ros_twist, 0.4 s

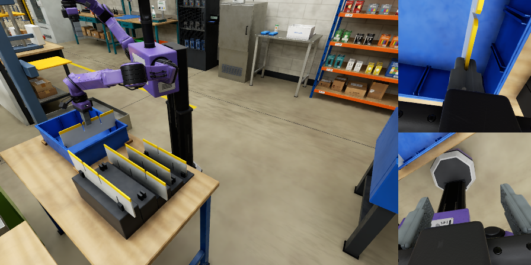R 379 -193 545, 0 0 -100, 0 -100 0, 94. L 503 150 185, 3 1 -100, -32 95 0, 3. Base. Camera 547 1238 763, -46 -68 -57, -83 56 -1

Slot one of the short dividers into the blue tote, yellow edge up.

right_twist: {linear: {x: 0.000, y: 0.000, z: 0.000}, angular: {x: 0.00, y: 0.00, z: 0.00}}
right_gripper: {position: 0.094}
left_twist: {linear: {x: 0.006, y: 0.002, z: -0.128}, angular: {x: 0.00, y: 0.05, z: 0.00}}
left_gripper: {position: 0.000}
cmd_vel: {linear: {x: 0.000, y: 0.000}, angular: {z: 0.000}}
